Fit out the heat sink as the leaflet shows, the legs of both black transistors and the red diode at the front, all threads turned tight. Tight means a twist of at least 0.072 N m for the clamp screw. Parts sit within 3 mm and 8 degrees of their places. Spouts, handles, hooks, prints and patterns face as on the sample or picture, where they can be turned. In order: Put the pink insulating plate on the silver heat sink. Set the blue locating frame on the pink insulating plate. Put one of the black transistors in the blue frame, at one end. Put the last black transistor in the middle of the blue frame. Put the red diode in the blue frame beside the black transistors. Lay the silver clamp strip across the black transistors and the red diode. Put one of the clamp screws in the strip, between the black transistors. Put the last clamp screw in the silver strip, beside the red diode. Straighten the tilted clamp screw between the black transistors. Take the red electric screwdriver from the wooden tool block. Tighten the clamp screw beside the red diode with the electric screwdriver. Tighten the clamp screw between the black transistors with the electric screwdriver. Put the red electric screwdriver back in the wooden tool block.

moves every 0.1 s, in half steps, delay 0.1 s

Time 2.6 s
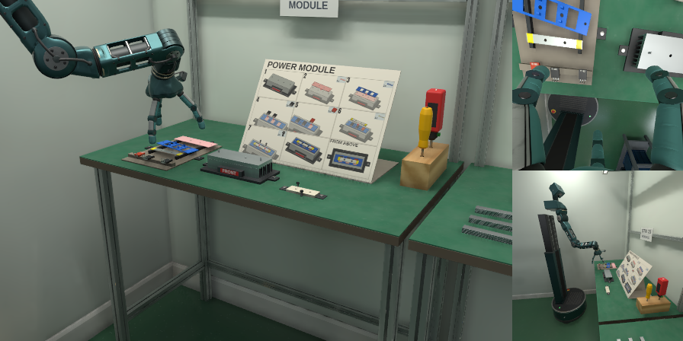C520 R439593599508599507556501417148t500416653i573542653m427542653e385538552

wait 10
B500500497
B500500489
B500500477
R501500498 B500500464
B500500453
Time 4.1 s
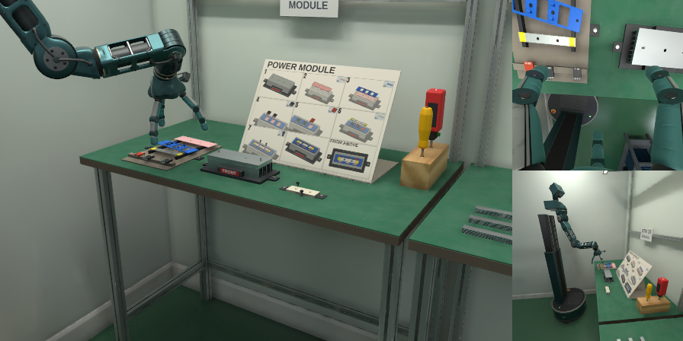C520 R442593595509599507553501415148t500416653i573542653m427542653e385538550

R502500497 B500500443
B500500435
B500500428
B500500422
B500500418
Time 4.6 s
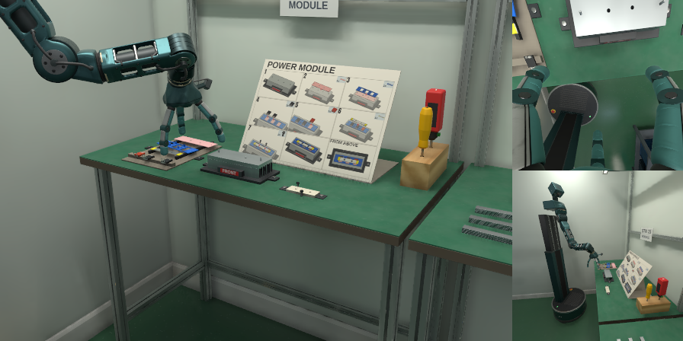C520 R457593569510599505533501406148t500416653i573542653m427542653e391538539

B500500416
B500500416
B500500418
B500500421
B500500425
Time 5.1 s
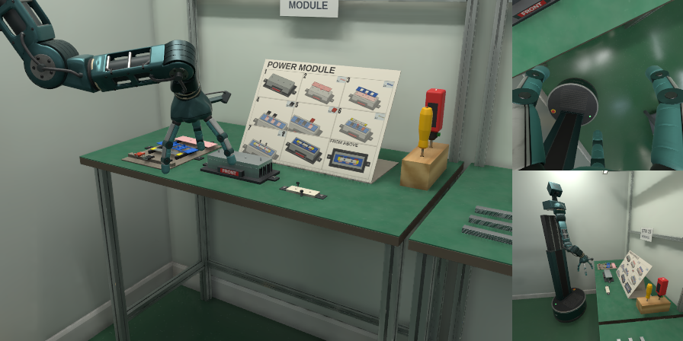C520 R465593535511599502507501400148t500416653i573542653m427542653e395538522

B500500433
B500500441
B500500451
B500500460
B500500472
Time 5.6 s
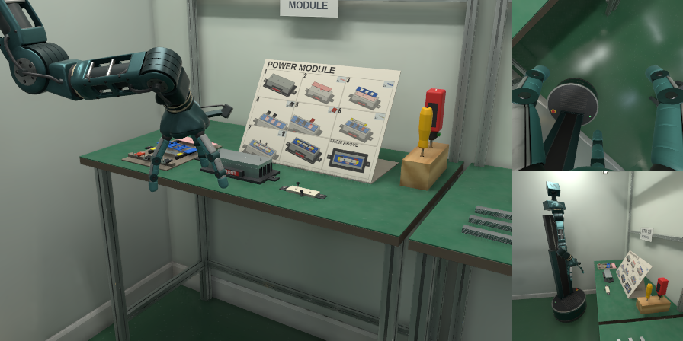C520 R466593503511599500482501402148t500416653i573542653m427542653e394538509

R500500503 B500500484
B503500496
R500500503 B511500504
B525500511
B539501517
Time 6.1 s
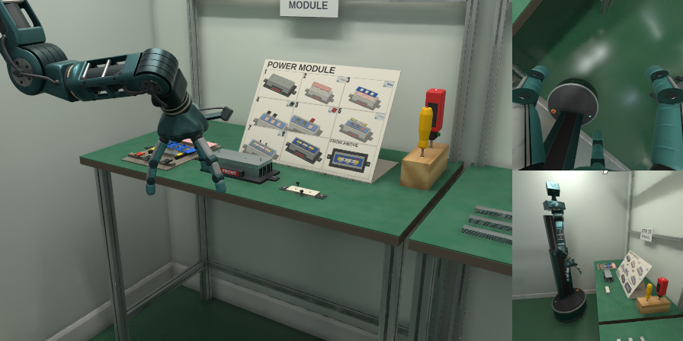C520 R466593499511599499479502402148t500416653i573542653m427542653e395538506

B552501522
R510506502 B560501524
B564501524
R500500503 B565502526
B562502525
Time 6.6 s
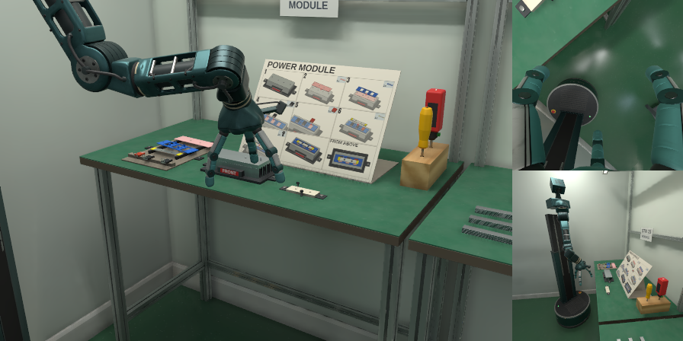C520 R497593514511599500487501401148t500416653i573542653m427542653e421538514

B556501521
B546501516
R497498498 B534501513
B519500509
hold
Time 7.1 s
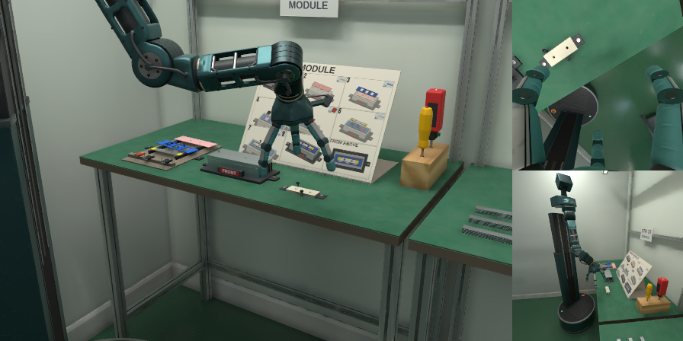C520 R522594528510599500494501400148t500416653i573542653m427542653e448538524

hold
hold
hold
hold
R506504502
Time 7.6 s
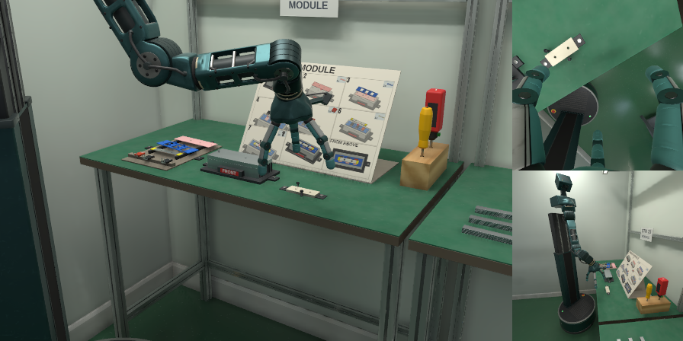C520 R520593528511599501494501400148t500416653i573542653m427542653e449538524

hold
hold
hold
R498504499
R502518501e500516500
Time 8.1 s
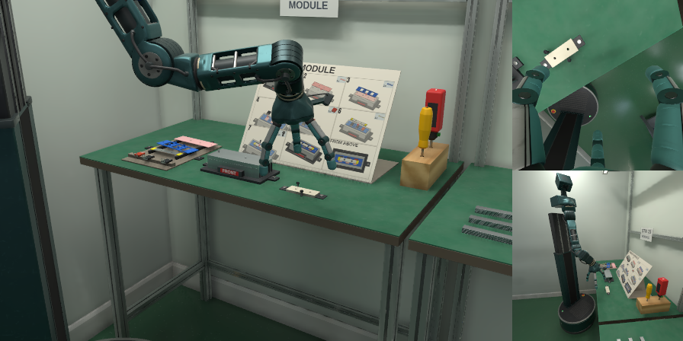C520 R521593528511599501494501400148t500416653i573542653m427542653e449538524

R502534501e500534500
R502544501e500546500
R500540500e500544500
R498530499e500534500
hold
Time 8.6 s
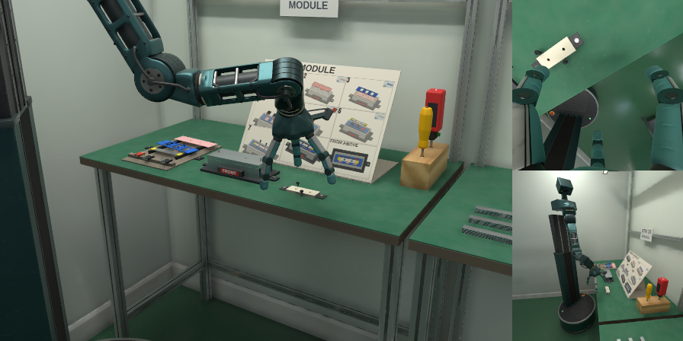C520 R521601528511599501494501400148t500416653i573542653m427542653e449545524

R500502500
hold
hold
R498502510501500498500t500501500i499500500m501500500
R493502524501498496500t500507500i494497500m506497500
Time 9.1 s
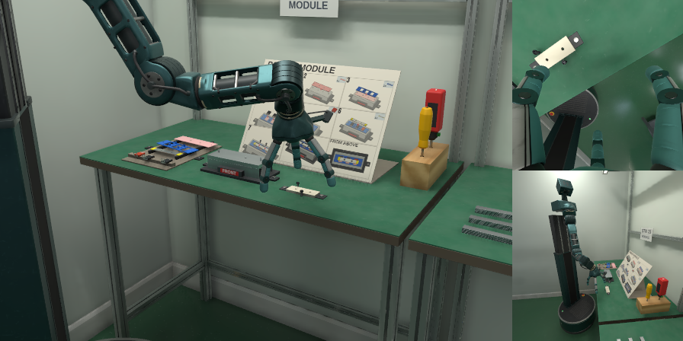C520 R521603528511599501494501400148t500416653i573542653m427542653e449547524

R486504548501496491500t500512500i490494500m510494500
R478504570504494488500t500511500i490494500m510494500
R467502589506490485500t500509500i491495500m509495500
R458498598507490483500t500506500i491495500m509495500
R451492602507490483500t500505500i491495500m509495500
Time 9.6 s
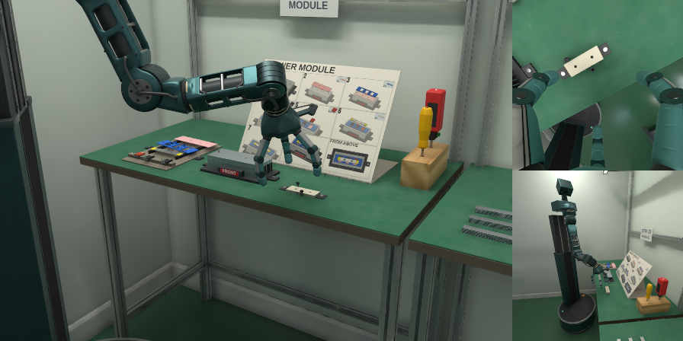C520 R516603544521598504499504400123t500430653i560535653m440535653e440552529

R446488599510490482500t500505500i491495500m509495500
R439484594511488484500t500506500i491495500m509495500
R435480589512488486500t500507500i490494500m510495500
R430476586512488489500t500508500i490494500m510494500
R428474582512490489500t500508499i490494499m510494499
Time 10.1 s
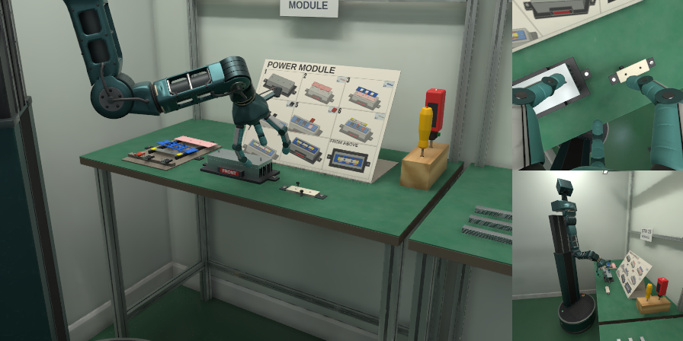C520 R502599569533593514510512401096t500439653i547527653m453527653e421557534

R425474579514488490500t500508500i490494494m510494495
R423474578515488493500t500508500i490494491m510494491
R423476578514486498500t500509500i496497495m505497495
R423482578512486501500t500511495i497498495m503498495
R427492583509484504500t500512491
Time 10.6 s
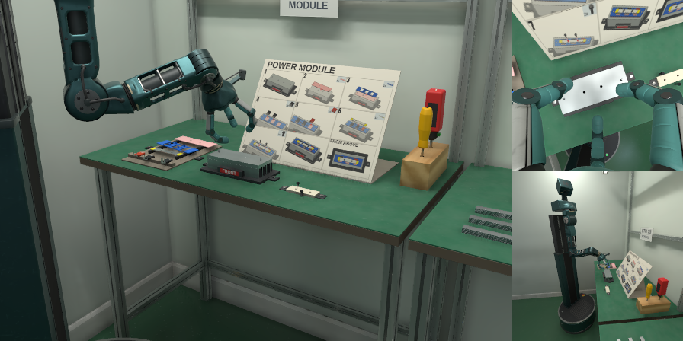C520 R482593590536589528521522405066t500452652i533519646m467519646e406557531

R432504587506484509500t500504500i494497496m506497496
R443518592502484514500t500512501i485491493m516491493
R452528596497486518500t500502497i501501500m499501500
R460536599492488519500t500509494i495497498m505497498
R464538600487488518500t500497496i507504500m493504500
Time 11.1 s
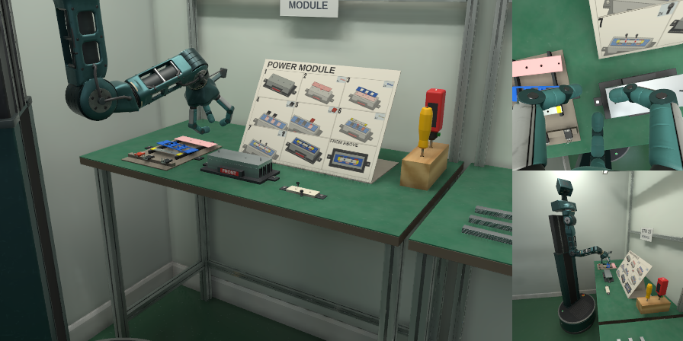C520 R467596613523591533531525408045t500465647i525515641m475515641e409557532

R463534601484490516500t500497498i506503502m494503502
R462526600482492515500
R459518601478492514500
R459512601472492515500
R460512596468492514500
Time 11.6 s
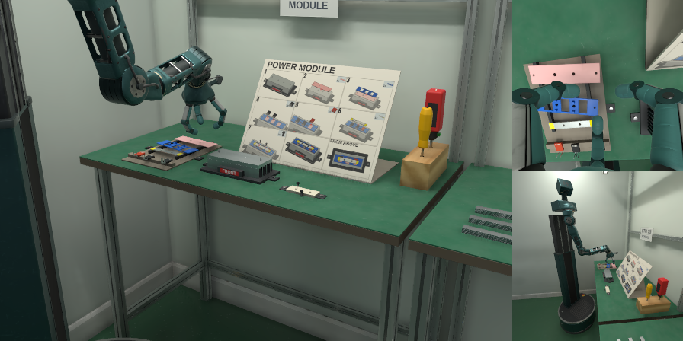C520 R456604638508598518535514407057t500463643i532518643m468518643e422554552

R463518584469494513500
R469534566479496510500
R476548549
R486548524
R495534507
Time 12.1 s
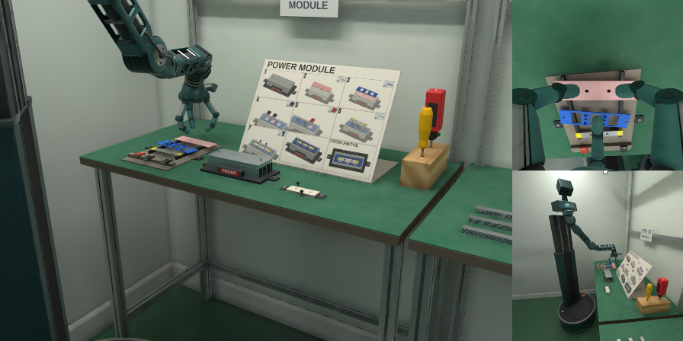C520 R448612656500600499538499408057t500463643i532519643m468518644e430541579

R501518498
hold
hold
hold
hold
R503506500
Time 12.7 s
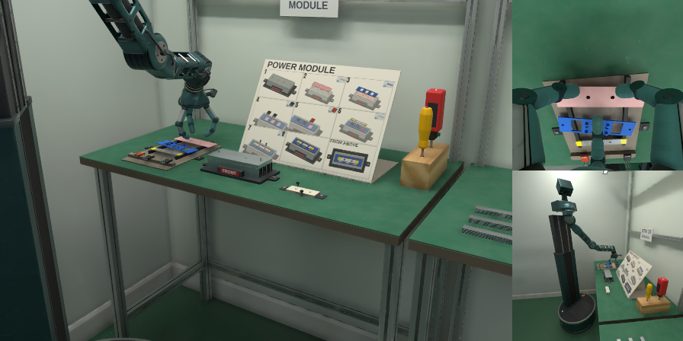C520 R448615656500600500538500408057t500463643i532519643m468518644e430539581

R504514501
R504520501
R503522500
R502520501
R502514501
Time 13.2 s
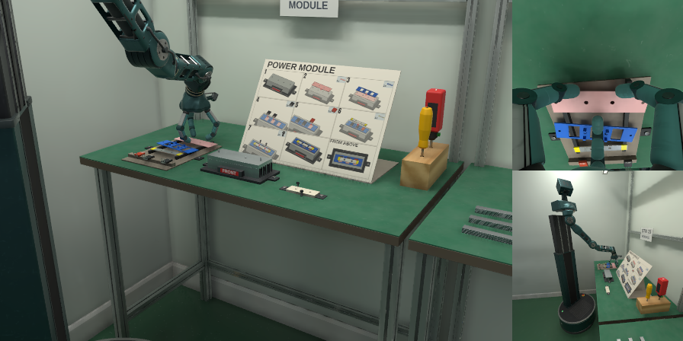C520 R449619656500600500538500408057t500463643i532519643m468518644e431538583

R500508500
hold
Rm500500499
hold
Rt500502497i498499496
Rt500505494i497498496m501499500
Rt500504498i496498499m505497499
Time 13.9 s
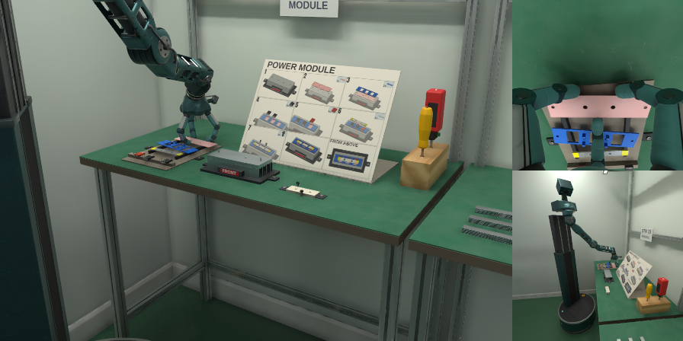C520 R449620657500600500538500408058t500463643i532518642m467519643e432537584

Rt500503501i496498501m506496499
Rt500501502i496498500m506496497
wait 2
Rt500502499
R500500500m505497499
hold
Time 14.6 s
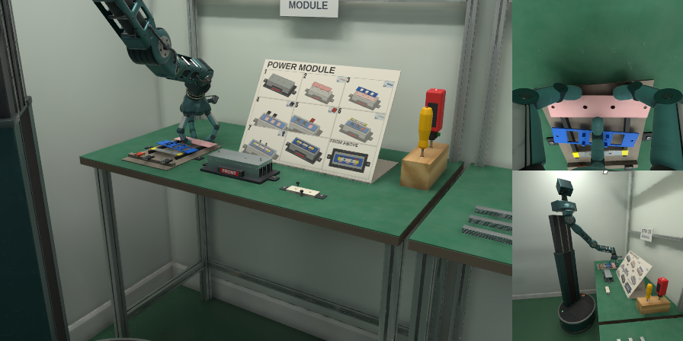C520 R449620657500600500538500408052t500466641i529517641m469518641e432537584

R500498500
R500496500t500502499i497498499m506497498
R500494500m505497497
R500490500t500501499
R500484500i498499499
R498480499t500501499i498499498
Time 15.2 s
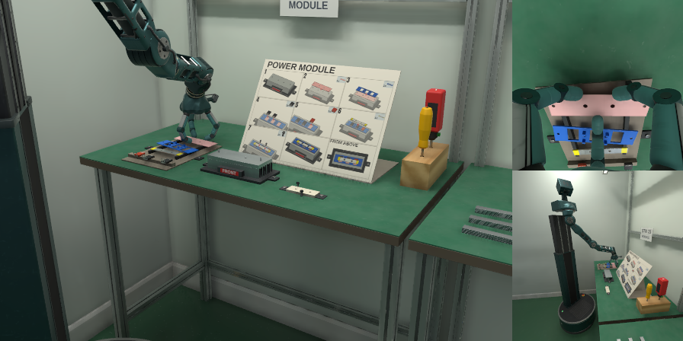C520 R449619657500600500538500408048t500468640i528516640m471517641e431538583

R501478498m504498498
R500482500t500502499
R500488500m504498497
hold
Rt500502498
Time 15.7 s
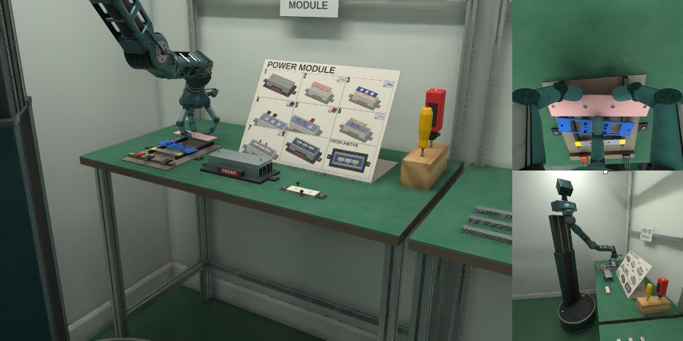C520 R449614656500600500538500407048t500468640i528516639m471517640e431539581

Ri497498498
hold
R500498500
R500488500
R503478495
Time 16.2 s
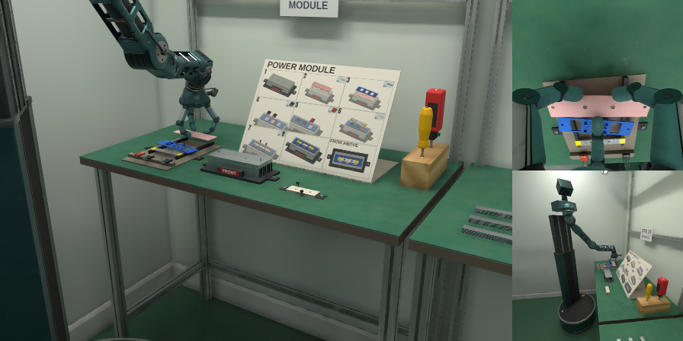C520 R449614656500600500538500408048t500468638i527516639m470517639e431539581

R512464479
R526458460
R539466434499498502500
R550480418497496500500
R557492408497496500500
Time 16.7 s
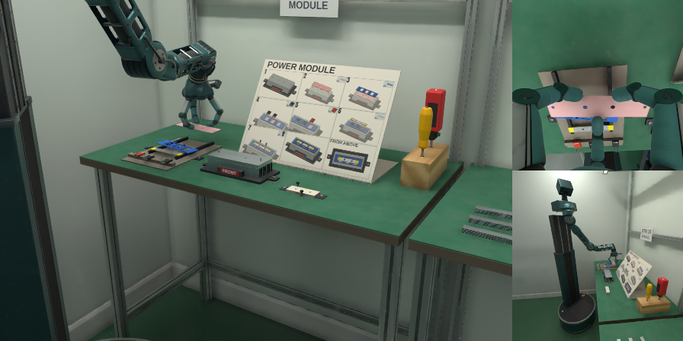C520 R452607651500600500538500408048t500468638i527516639m470517639e431544574

R558498406499496502500
R559502405499496502500
R559502405497496500500
R559502405497496500500
R559502405497496500500
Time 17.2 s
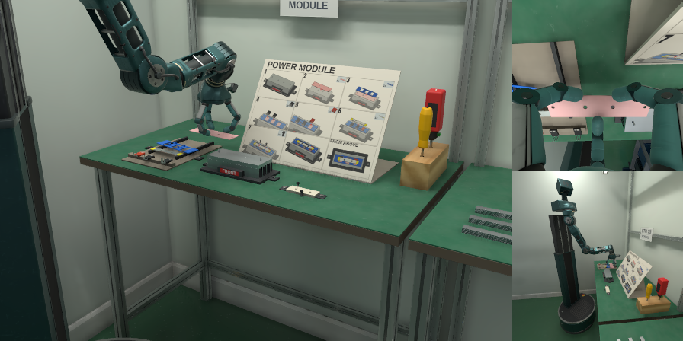C520 R468605625499600500542500409048t500468638i527516639m470517639e433550559

R559502405498496499500
R557502408498496499500
R551506416497496500500
R545508429497496500500
R530512453
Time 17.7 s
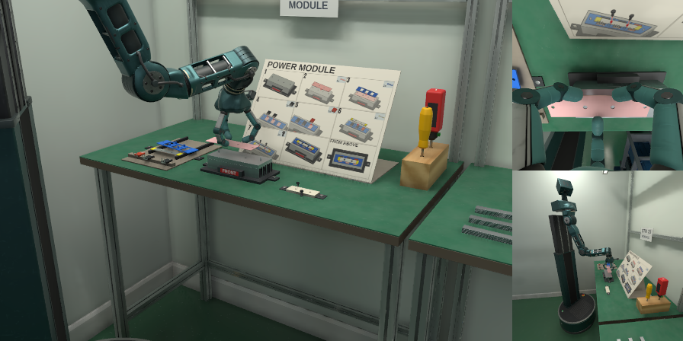C520 R483606601499600499545499411048t500468638i527516639m470517639e436552550

R516514474
R504510491
hold
hold
hold
